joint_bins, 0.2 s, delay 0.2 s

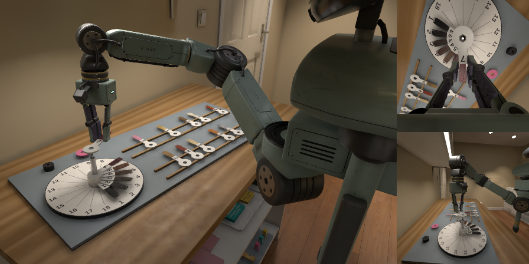R joints 41 116 -77 91 -60 99 -54, 707 100 145, -3 6 -100, 94 35 -1, 18. Torso joints 574. Base. Camera 120 564 518, 46 -76 -45, -85 -53 3

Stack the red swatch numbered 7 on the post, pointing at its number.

129 126 126 132 126 125 130 25 128 128 128 128
